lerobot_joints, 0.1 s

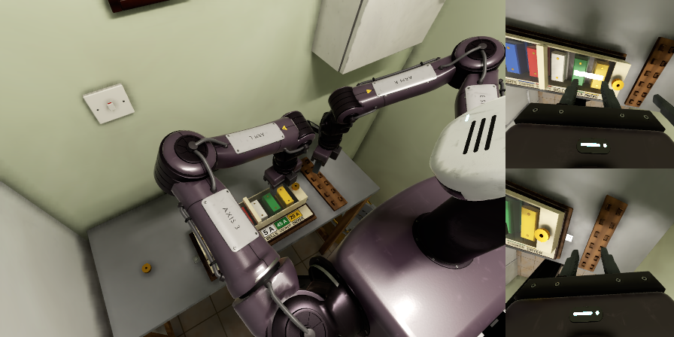R joints 117 42 -126 118 -66 9 -45, 418 -184 989, 0 0 -100, 45 -89 0, 42. L joints 106 10 -110 103 -70 12 10, 410 -12 994, 0 0 -100, 13 -99 0, 43. Torso joints 790. Base. Camera 83 298 1734, 48 -30 -82, -51 -86 2
{"right_j1.pos": 116.8, "right_j2.pos": 42.1, "right_j3.pos": -125.8, "right_j4.pos": 118.4, "right_j5.pos": -66.0, "right_j6.pos": 8.8, "right_j7.pos": -44.7, "right_grip.pos": 38, "left_j1.pos": 106.5, "left_j2.pos": 10.2, "left_j3.pos": -109.8, "left_j4.pos": 103.0, "left_j5.pos": -69.9, "left_j6.pos": 11.7, "left_j7.pos": 9.8, "left_grip.pos": 39, "t1.pos": 790.0, "forward.pos": 0.0, "left.pos": 0.0, "turn_left.pos": 0.0}

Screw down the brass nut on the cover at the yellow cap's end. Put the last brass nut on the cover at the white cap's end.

{"right_j1.pos": 115.0, "right_j2.pos": 33.8, "right_j3.pos": -122.3, "right_j4.pos": 117.7, "right_j5.pos": -65.0, "right_j6.pos": 9.8, "right_j7.pos": -45.5, "right_grip.pos": 38, "left_j1.pos": 106.7, "left_j2.pos": 19.7, "left_j3.pos": -111.6, "left_j4.pos": 109.0, "left_j5.pos": -69.9, "left_j6.pos": 9.3, "left_j7.pos": 11.8, "left_grip.pos": 39, "t1.pos": 790.6, "forward.pos": -0.1, "left.pos": -0.1, "turn_left.pos": 0.0}
